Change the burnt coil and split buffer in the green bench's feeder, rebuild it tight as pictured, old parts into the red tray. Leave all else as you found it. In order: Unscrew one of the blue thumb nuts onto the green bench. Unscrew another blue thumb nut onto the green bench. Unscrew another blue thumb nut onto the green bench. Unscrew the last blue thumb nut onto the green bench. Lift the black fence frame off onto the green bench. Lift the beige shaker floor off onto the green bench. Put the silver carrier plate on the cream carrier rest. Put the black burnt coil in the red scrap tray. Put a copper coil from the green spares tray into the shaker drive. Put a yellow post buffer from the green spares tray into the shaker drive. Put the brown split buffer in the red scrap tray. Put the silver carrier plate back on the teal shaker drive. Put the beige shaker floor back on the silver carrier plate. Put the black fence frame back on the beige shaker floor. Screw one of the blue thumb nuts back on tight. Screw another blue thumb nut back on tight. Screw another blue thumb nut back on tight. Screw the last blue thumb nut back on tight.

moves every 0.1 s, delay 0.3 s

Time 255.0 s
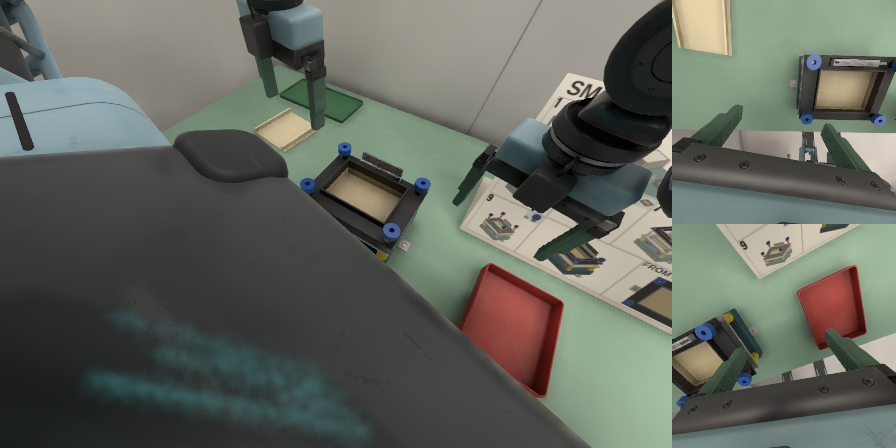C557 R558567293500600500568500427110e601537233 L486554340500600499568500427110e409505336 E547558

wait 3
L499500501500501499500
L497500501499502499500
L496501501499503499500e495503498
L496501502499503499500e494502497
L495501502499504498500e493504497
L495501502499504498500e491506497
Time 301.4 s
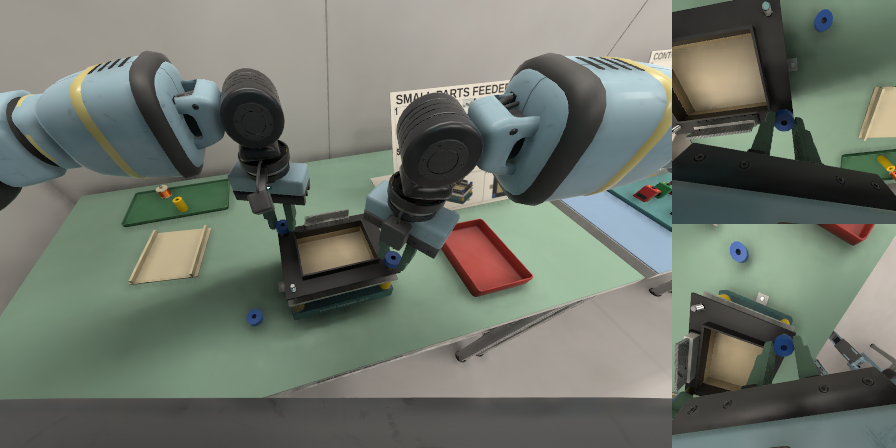C548 R526582303500600500589500455027e603520291 L478582322500600500401500490025e406528295 E500549

R500501500500440499500 L501501500500440499500
R501501500500440499500e501506501 L501501500501440499500
R501501500500440499500 L501501500501440499500
R501501500501440499500 L501501500501440498500e501494499
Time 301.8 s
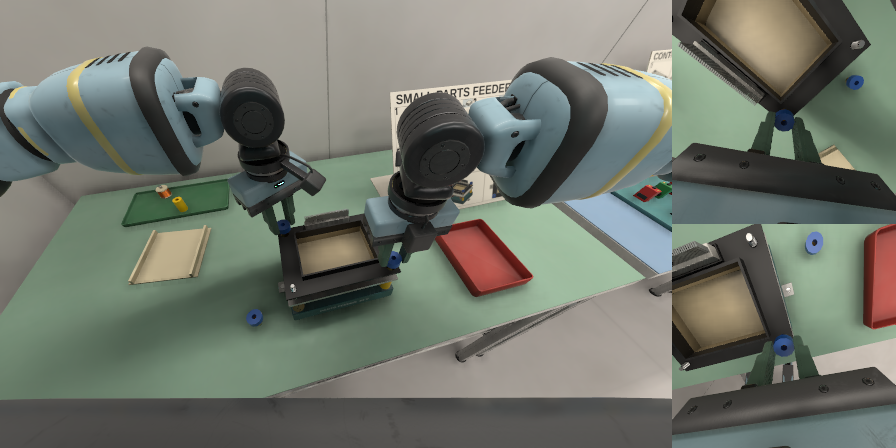C548 R526582303499600500591500541027e603523291 L478582322499600500446500416025e406525295 E500549

R501501500501440499500 L501501500501440499500
R501501500501440499500e500504501 L501501500501440499500
R501501500501440499500 L501501501501440499500e499493498
R501501500501440499500 L501501501501440499500
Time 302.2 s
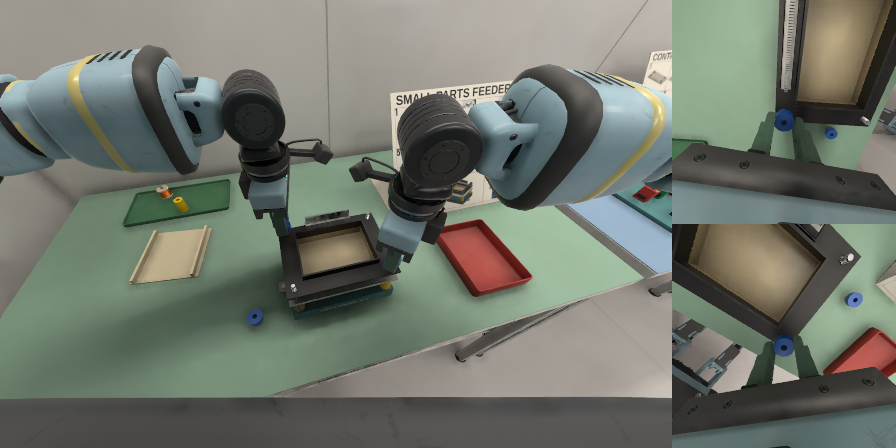C548 R526582303499600500525500597027e604527292 L478582322500600500531500405025e406523294 E500549

R501501500501440499500 L501501501500440499500e500491498
R501501500501440500500 L501501501501440499500
R501501500501440500500e501504500 L501500501501440499500
R501501500501440500500 L500500501501440498500
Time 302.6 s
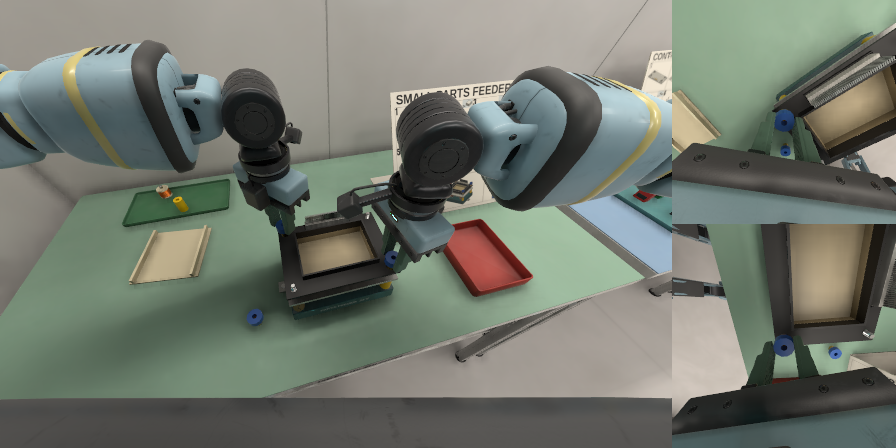C548 R526582303500600500441500581027e604528292 L478582322499600500593501464025e407520294 E500549

R501501500501440500500 L500500501501440498500e499492497
R501501500501440499500 L500500501501440499500
R501501500500440499500e501504500 L500500501501440499500e503491497
R501501500500441499500 L500500501501441499500
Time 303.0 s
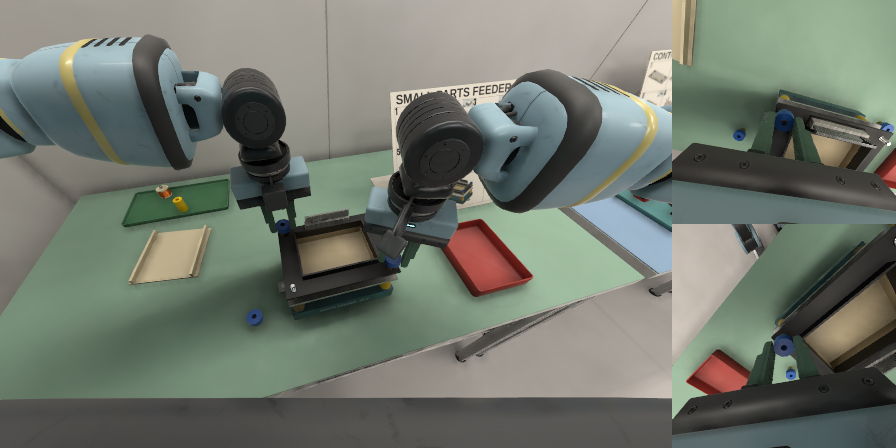C548 R526582303500600500400500505027e604531293 L478582322500600500587500550025e407516293 E500549

R501501500500445499500 L500500501501445499500e501490497
R501501500500456499515 L500500501501456499515
R501501500500491499507 L500500501501491499509
R501501500500528500500 L500500500501528500500
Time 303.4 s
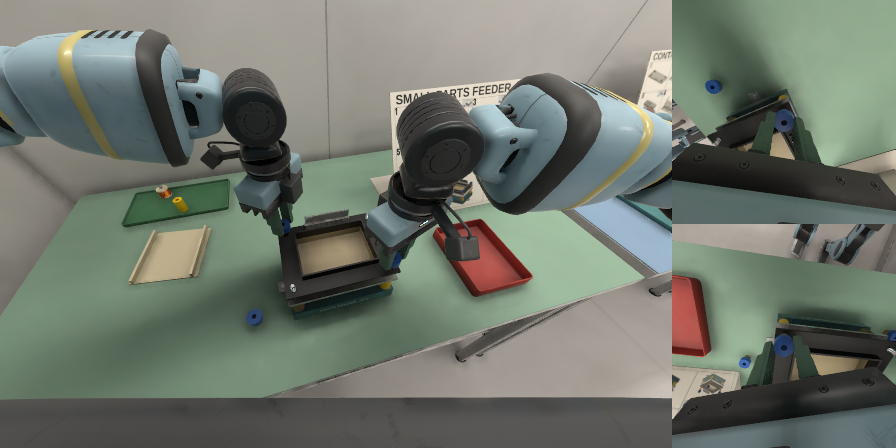C548 R526582303499600500431499428027e604533293 L478583322500600500519500598025e408513292 E500549

R500500500501549500500e500494500 L500500500500550501500e497506502
R500499500500557500500 L500500499500557501500
R500499500500559500500e498493500 L500500500500559501500
R500500501500560500500 L500500500500560501500
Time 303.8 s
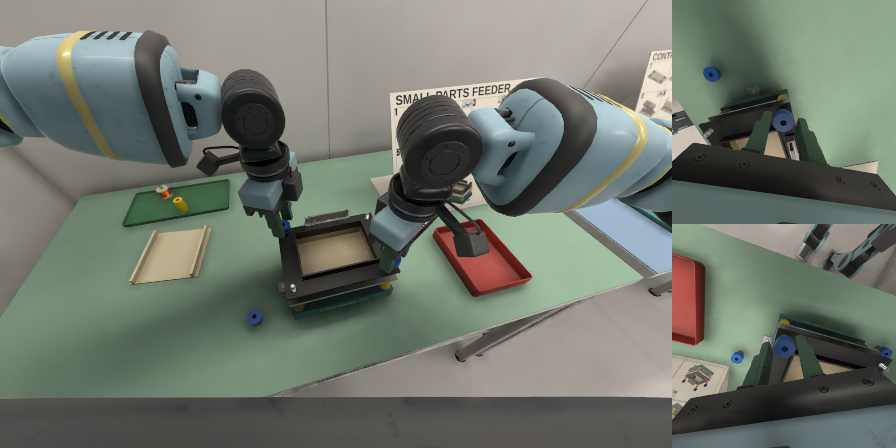C548 R527583303500600500416500445034e604533293 L478583322500600500541500591034e408514292 E500549

R499501500500560501500e500494499 L500500500500560501500e499507502
R499500500499560501500 L500501500500560501500
R500499500499560500500 L500500500500560501500
R500500500499560500500e500493499 L500501500499560501500e499507503
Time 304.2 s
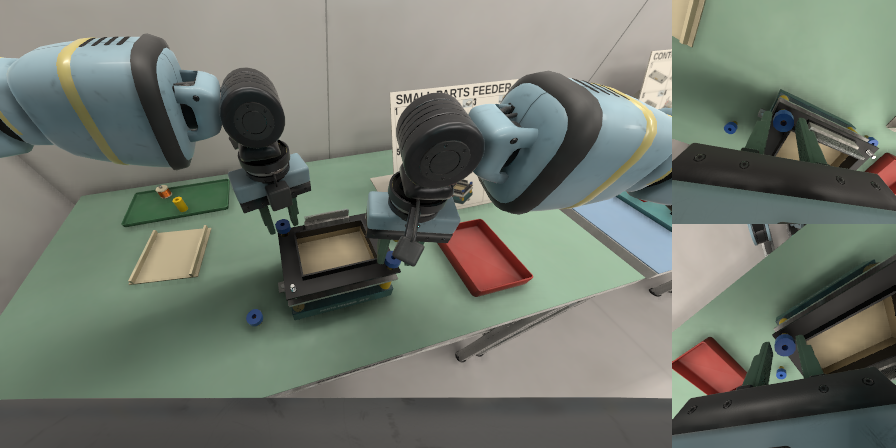C548 R526583303500600501405500530034e604530292 L478582322500600501597500526034e407518293 E500549

R500500500500560500500 L499500501500560501500
R500500500500560500500 L500500500500560501500e500504501
R500500500500560501500 L500500499500560501500
R500500500500560501500e502493498 L500500500500560501500
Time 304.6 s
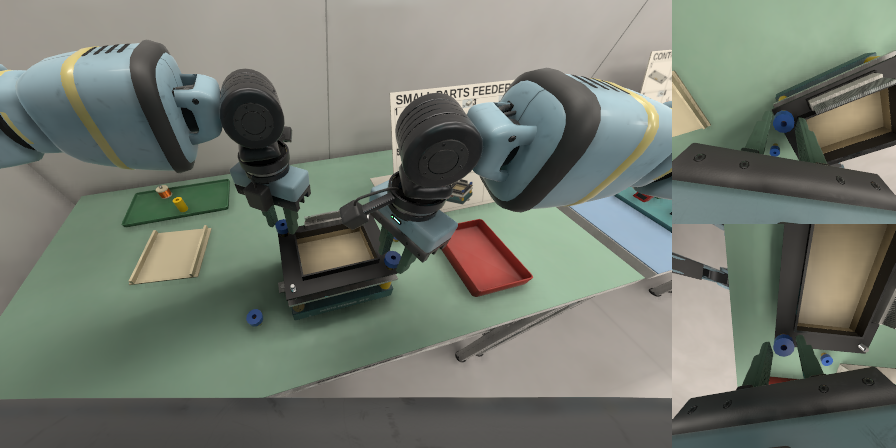C548 R527582303500600500463500593034e603528292 L478582322500600500581500441034e406521294 E500549

R500501500499560500500 L500501500500559501500
R500500500499560500500 L500500500500559501500e500504501
R500500500500560501500 L500500500500560501500
R500500500500559501500e500492498 L500500500500560501500
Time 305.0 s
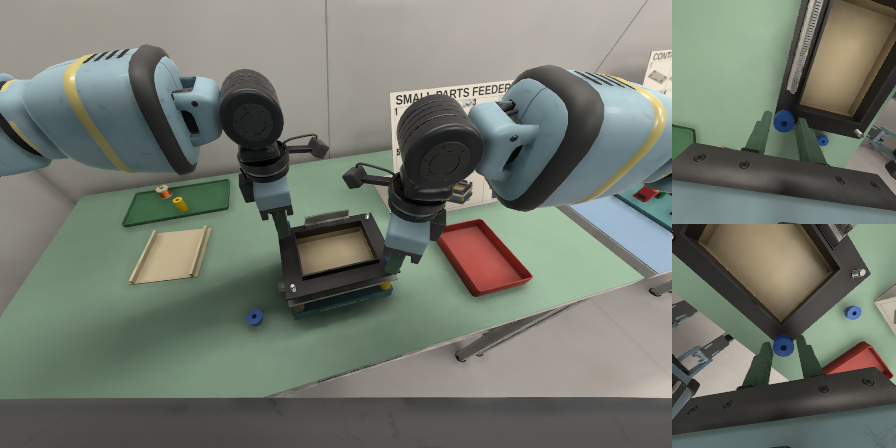C548 R526583303500600500549500587034e603525292 L478582322500600500505500400034e405524294 E500549

R500500500500559500500 L500501500500560501500
R500499500499560500500e499490498 L500500500500560501500e500505501
R500500499499560501500 L500501500500560501500
R500499500500560501500 L500499500500560501500e501503501
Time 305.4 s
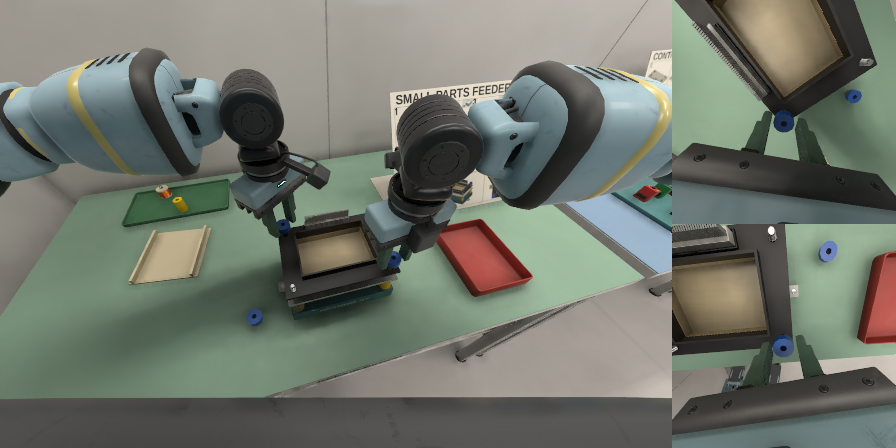C548 R526583303500600501599500517034e603522291 L478583322500600500426500433034e405527295 E500549

R500500500500560500500 L500500500500560501500
R499500500500559500503e498490498 L500500500500559501497e499503500
R500500500500555501500 L500501500500555501507
R500500500500547501494 L500500500500547500500
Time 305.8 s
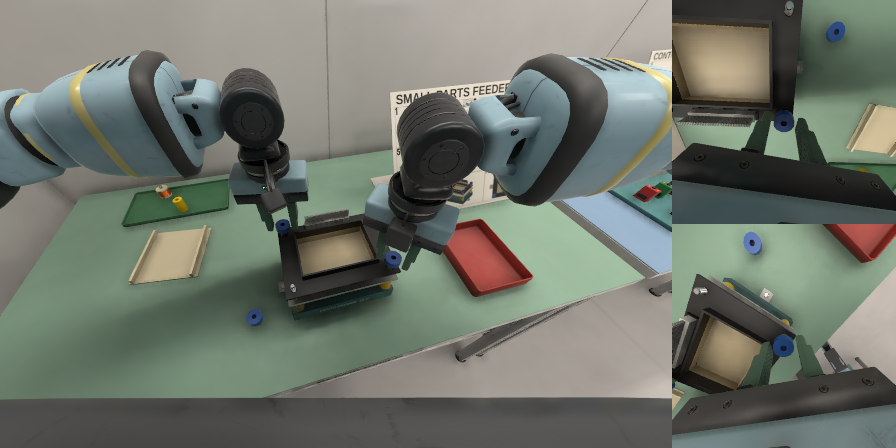C548 R527582303500600500575500434034e603519290 L478582322500600500401500515034e405528295 E500549

R500500500500529500500 L501500500500529500500
hold
R500500500500501500500 L500500500
hold
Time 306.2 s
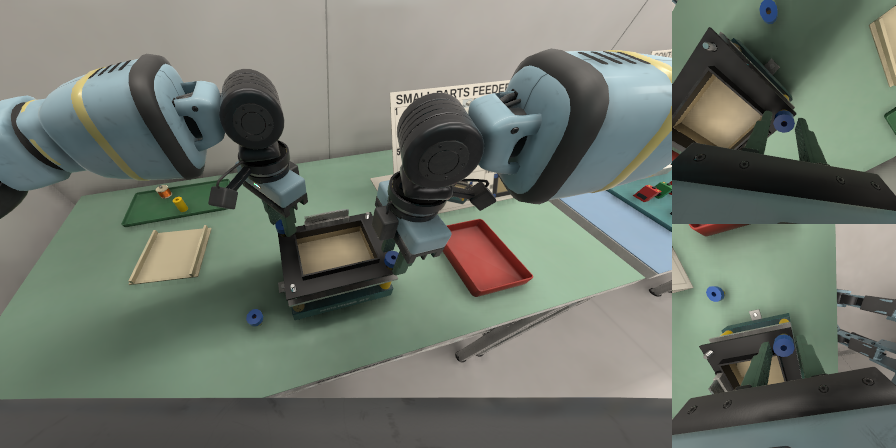C548 R526582303500600500519500402031e602516290 L478582322500600501431500573031e405530295 E500549

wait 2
R500500500500480500483e501500500 L500500500500480500483e499495499
R500500500500460500500 L500500500500460500500
R500500500500448500500 L500500500500448499500
R500500500500443500500e501508502 L500500500500443499500e499496499
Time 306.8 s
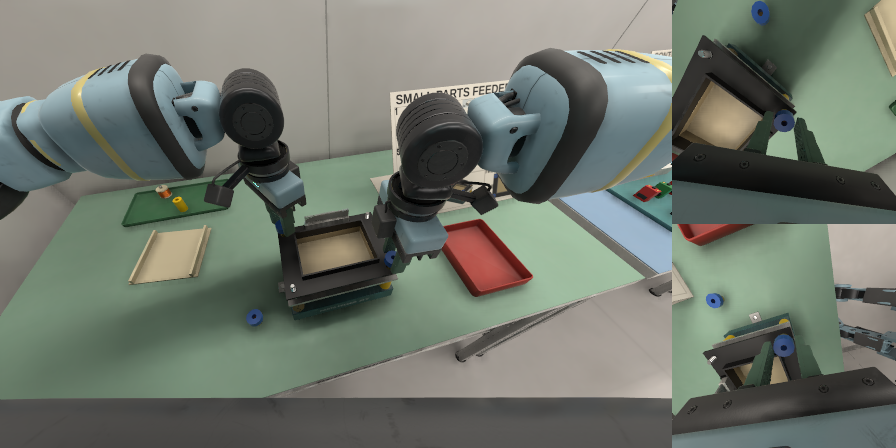C548 R526582303500600500521500402031e602516290 L478582322500600501430500571031e405530295 E500549

R500500500500441499500 L500500500500440499500
R500500500501440499500 L500500500500440499500e500494499
R500500500501440499500 L500500500500440499500
R501500500500440499500e501506501 L500500500501440499500e500494499
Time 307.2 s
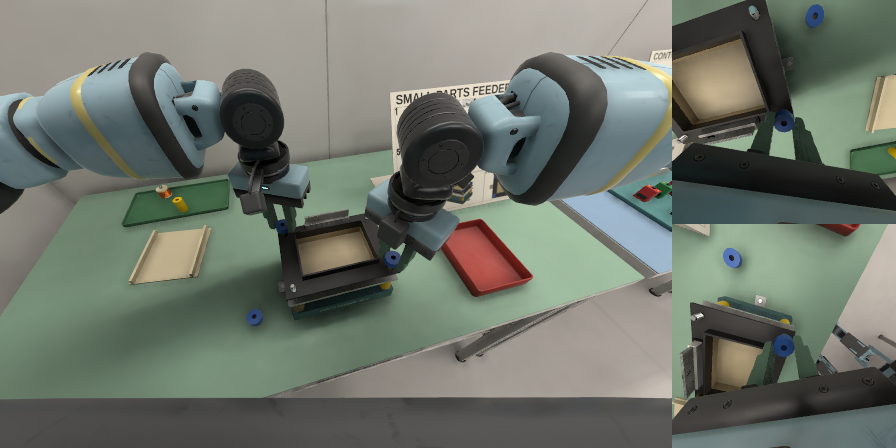C548 R526582303500600500584500446027e603520291 L478582322500600500400500501026e406528295 E500549

R500500500500440499500 L500500500501440499500
R500500500500440499500 L500500500500440499500e500494499
R500500500501440499500e501505501 L501500500500440499500
R501500500501440499500 L501500500500440499500
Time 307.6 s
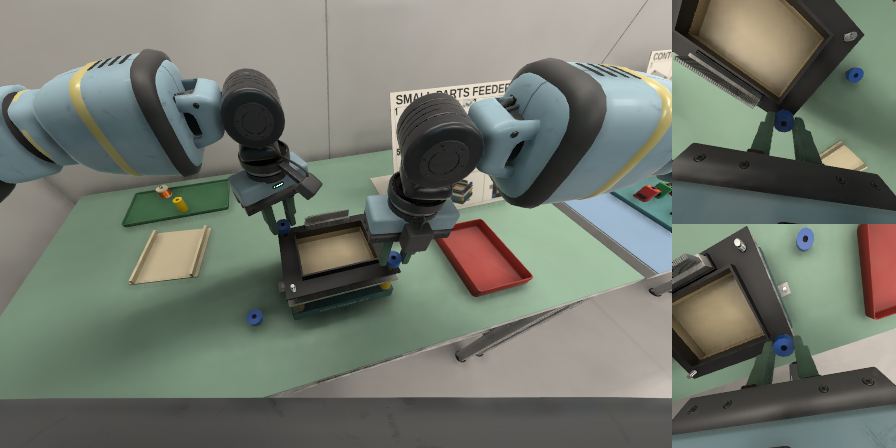C548 R526582303500600500595500531027e603523291 L478582322500600500437500423026e406526295 E500549

R501500500501440499500 L501500500501440499500
R500500500501440499500e500505501 L501499500501440499500e499493499
R500500500501440499500 L500499500501440499500
R500500500501440499500 L500499501501441499500e500492498
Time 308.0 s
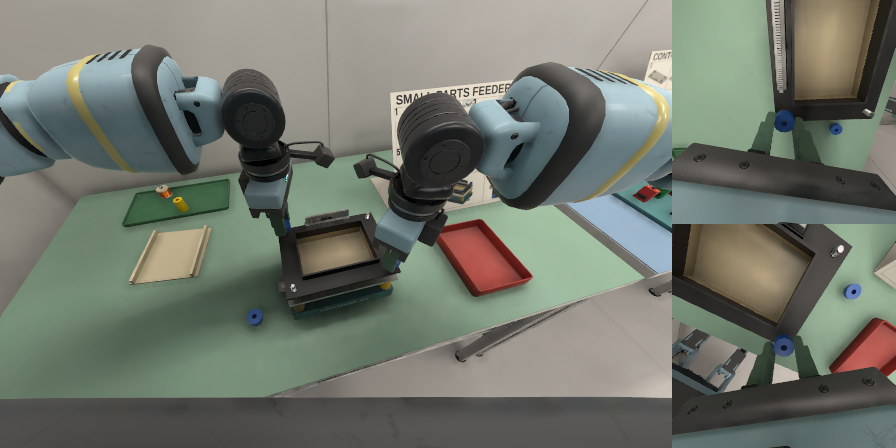C548 R527582303499600500536500593027e604527292 L478583322500600500520500402025e406524294 E500549

R501500500501440500500 L500499501501441499500
R501500500501440500500e501504500 L501499501501440499500e501491498
R501500500501440500500 L500499501501440498500
R501500500501440500500 L500499501501439498500e500490497
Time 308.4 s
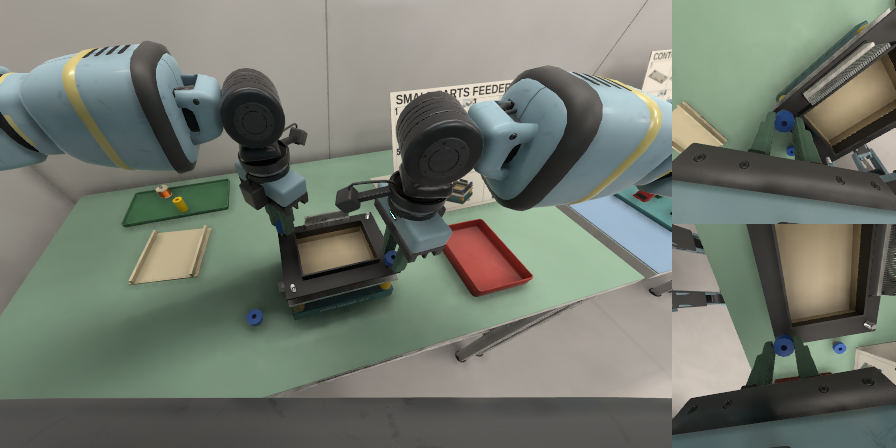C548 R526582303500600500450500587027e603529292 L478583322499600500588501453025e407520294 E500549

R501500500501440500500 L500499501500439499500
R501501500501440500500 L500499501501440499500
R501501500501440500500e500503500 L500499501501440499500e501491497
R501501500500441500500 L500499501501441499500
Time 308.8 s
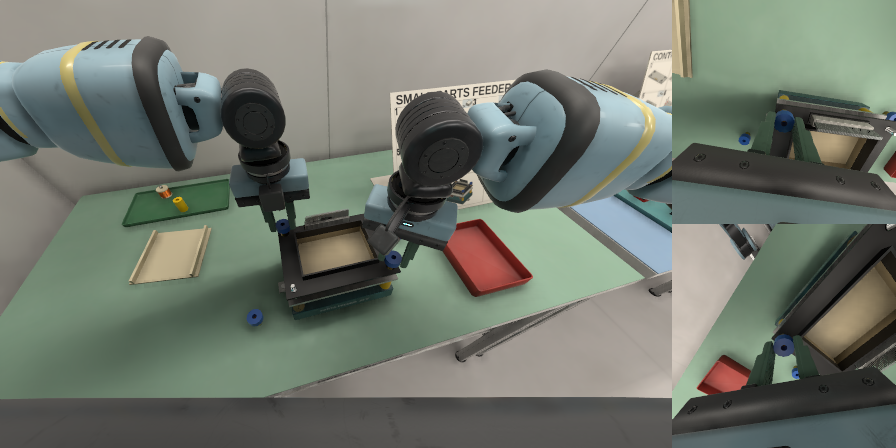C548 R526582303500600500401500516027e603531293 L478583322500600500592500540025e407517293 E500549

R501501500500445499500 L500499501501445499500
R501501500500456499514 L500499501501456499515e501491497
R501501500500491499507 L500499500501491499509
R501500500500528500500e501494499 L500500500501528500500
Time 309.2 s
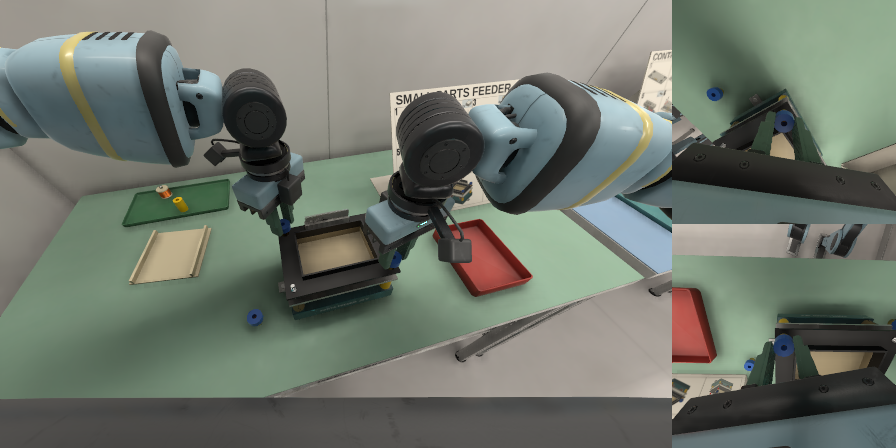C548 R526582303499600500425500434027e603533293 L478582322499600500528501596025e408514292 E500549

R500499500500550500500 L500501500500550501500
R499500500500558500500 L500500500500557501500
R500501500500559500500 L500500500500559501500e497507501
R500500500500559500500 L499500500500560501500
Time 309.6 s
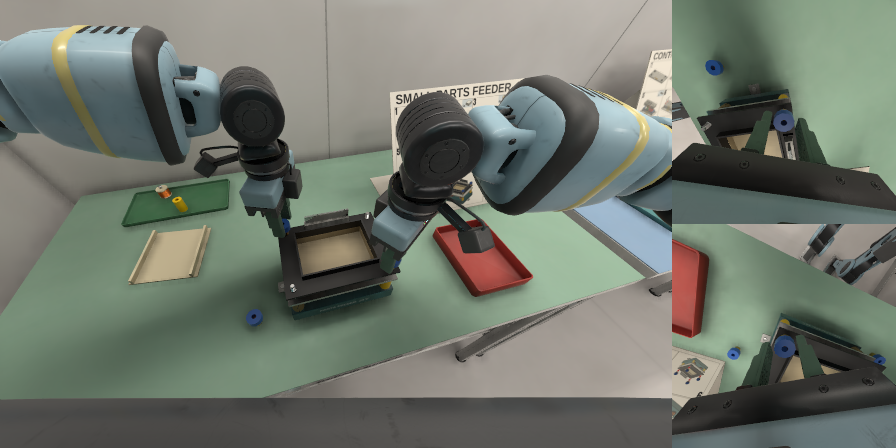C548 R527582303500600500423500437034e604532293 L478582322500600501531499595034e408514292 E500549

R500499500500560501500e500493499 L500500500500560501500
R500500500500560501500 L500501500499560501500e499508502
R500500500500560500500 L500500500500560501500
R500499500499560500500 L500500500500560501500
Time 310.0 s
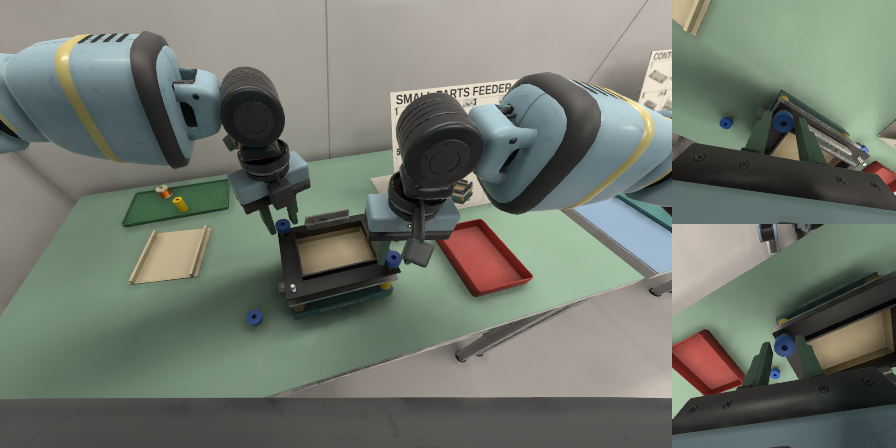C548 R526582303500600500402500519034e603531293 L478582322500600501593500536034e407518293 E500549

R500500500499560501500e500494499 L500501499500560501500e499506501
R500500500500560501500 L500500500500560501500
R500500500500560500500 L500500500500560501500
R500500500499560500500e499493499 L500500500500560501500e501506502
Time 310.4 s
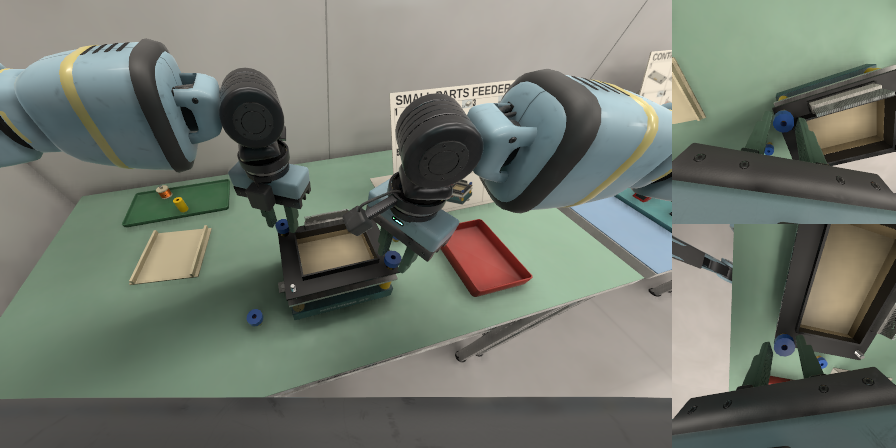C548 R527582303500600500453500588034e604528292 L478583322500600500587500451034e406521294 E500549

R499500500499560501500 L500500500500560501500
R500500500500560501500 L500500500500560501500
R500500500500560500500e499492499 L500501500500559501500e500505501
R500500500500560500500 L500500500500559501500
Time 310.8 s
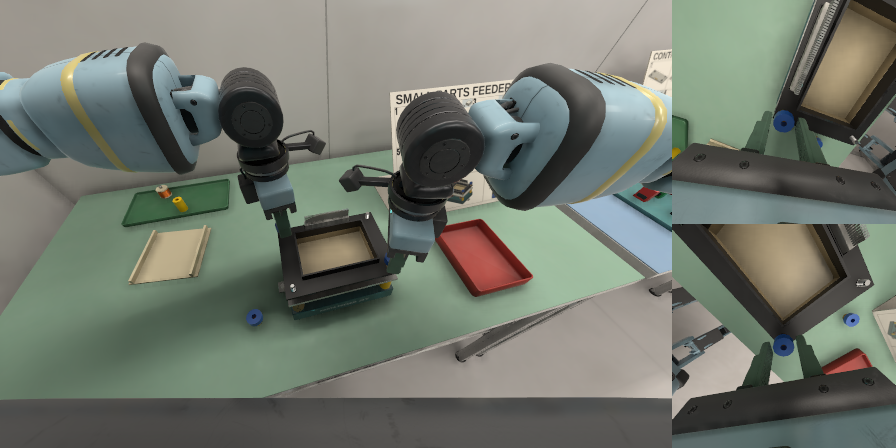C548 R527582303500600500539500592034e604525291 L478582322500600501516500401034e406524294 E500549

R500500500499559501500 L500499500500560501500
R500500500499559501500e500492498 L500500500500560501500e501504501
R500500500500560500500 L500501500500560501500
R499499500500560500500 L500500500500560501500
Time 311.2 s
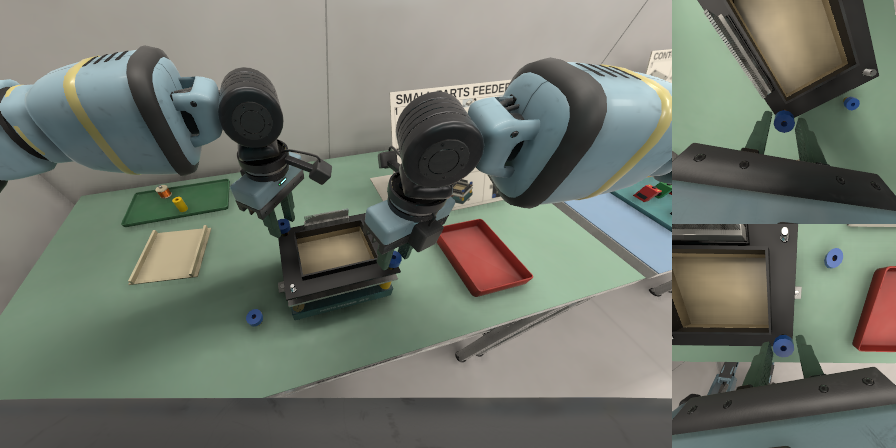C548 R526582303500600501596500527034e603522291 L478582322500600500434501425034e405527295 E500549

R500500500499560501500e500492498 L500501500500560501500e500504501
R500500501500559501497 L500500500500559501497
R500500500500555500507 L500499500500555501507
R500499499500547500500e499491498 L500499500500547501514e500501500
